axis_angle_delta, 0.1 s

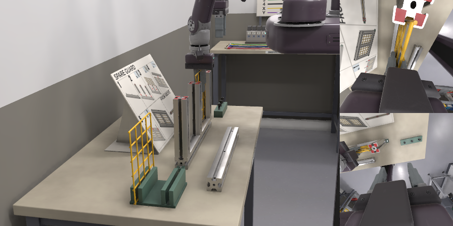R 333 -283 348, 0 0 -100, -1 -100 0, 60. L 381 -95 176, 0 -1 -100, -100 1 0, 9. Base. Camera 99 1432 537, 24 -93 -28, -97 -24 -3

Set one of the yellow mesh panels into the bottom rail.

right position: 0.0 0.0 0.0
left position: 0.1 -0.1 -0.1; gripper: 0.0
base: 0.0 0.0 0.0
